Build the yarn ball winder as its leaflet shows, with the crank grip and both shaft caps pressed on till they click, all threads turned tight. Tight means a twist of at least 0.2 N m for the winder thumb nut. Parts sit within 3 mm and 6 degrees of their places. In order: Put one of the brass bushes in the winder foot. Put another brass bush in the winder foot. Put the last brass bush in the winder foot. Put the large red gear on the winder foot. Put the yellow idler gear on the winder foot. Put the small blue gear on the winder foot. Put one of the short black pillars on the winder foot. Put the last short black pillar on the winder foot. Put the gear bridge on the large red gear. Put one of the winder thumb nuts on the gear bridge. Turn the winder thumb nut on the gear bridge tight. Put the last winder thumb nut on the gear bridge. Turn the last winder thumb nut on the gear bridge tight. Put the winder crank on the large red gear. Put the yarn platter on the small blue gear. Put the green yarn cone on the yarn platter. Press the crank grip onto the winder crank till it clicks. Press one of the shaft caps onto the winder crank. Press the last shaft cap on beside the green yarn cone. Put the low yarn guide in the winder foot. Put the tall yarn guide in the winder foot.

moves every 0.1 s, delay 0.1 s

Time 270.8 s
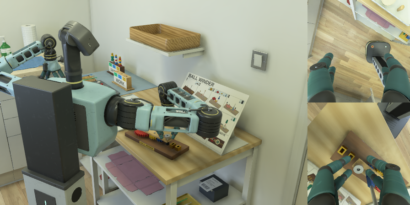C523 R518682579500600500400500499034t518475631i519525631m481525631r481475631e551632510 L376644635500600500588500453112t519566631i519434631m481434631r481566631e317622599

R499484492500455500500
R499483490500448500500
R500483489500444500500
R501482487499443500500
R502482487500442499500
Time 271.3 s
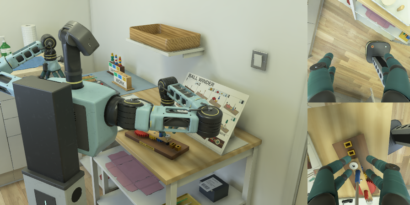C523 R518676576500600500420500439033t518476631i519525631m481525631r481475631e551631507 L376644635500600500588500453112t519566631i519434631m481434631r481566631e317622599

R504482487499442499500
R505482488500441499500
R506482489499441500500
R507482491499441500500e499492491 Le501500501
R508482494499441500500
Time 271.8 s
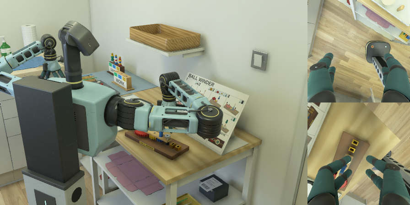C523 R520669572500600500485500401033t518476631i519525631m481525631r481475631e551629503 L376644635500600500588500453112t519566631i519434631m481434631r481566631e317622599

R509483497500441500500
R509485500500441500500
R509487504500441500500
R509490507500441499500
R508493510500441499500
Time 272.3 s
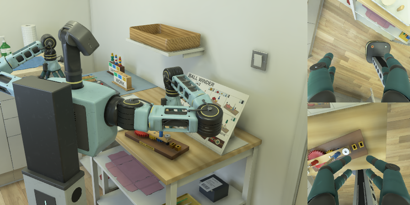C523 R523664572499600500551500414033t518476631i519525631m481525631r481475631e551627503 L376644635500600500588500453112t519566631i519434631m481434631r481566631e317622599

R507498512500441499500
R505503512500441500500
R503508511500441500500
R501511509500441500500
R501514508500442499500e501502506
